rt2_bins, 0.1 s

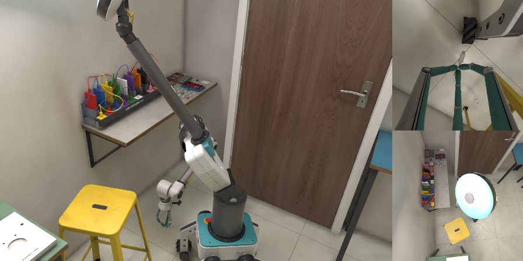R 316 -223 201, 0 -1 -100, 45 89 -1, 4, tips 0 -6 200, 8 6 199, -7 6 200. Base. Camera 324 1204 1737, -10 -85 -52, -100 9 4

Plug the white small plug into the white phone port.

0 129 128 134 128 128 128 255 128 128 128 128 128 128 128 128 128 128 128 128
